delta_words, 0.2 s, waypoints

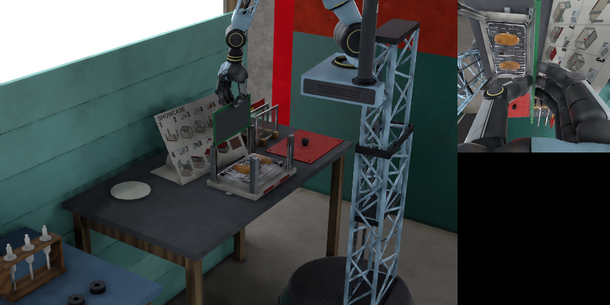R 15 959 2678, -5 100 6, -81 -8 58, 0, tips 0 -12 175, 30 11 178, 0 11 178, -30 11 178. Base. Camera 1275, 0 40 92, 100 0 0

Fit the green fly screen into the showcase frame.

R right 1 down 3 away 1 tipaway 0t500522489i500486494m500488495r500488495
